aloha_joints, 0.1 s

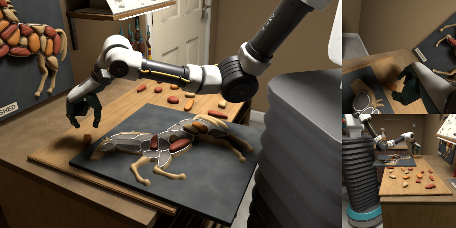R joints 15 22 93 15 -71 11, 520 -377 75, 0 0 -100, 99 -17 0, 20, tips 15 22 124, 15 72 125, 6 44 74, -10 40 66, -22 39 60. Torso joints 443. Base. Camera 419 343 471, -17 -86 -47, -98 20 -1
[0.258, 0.387, 1.632, 0.270, -1.245, 0.199, 0.21, 0.015, 0.022, 0.124, 0.015, 0.072, 0.125, 0.006, 0.044, 0.074, -0.010, 0.040, 0.066, -0.022, 0.039, 0.060, 0.443, 0.000, 0.000, 0.000]

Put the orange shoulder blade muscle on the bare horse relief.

[0.246, 0.431, 1.629, 0.374, -1.217, 0.226, 0.21, 0.015, 0.022, 0.124, 0.015, 0.072, 0.126, 0.006, 0.044, 0.074, -0.010, 0.041, 0.066, -0.021, 0.039, 0.060, 0.443, 0.000, 0.000, 0.000]
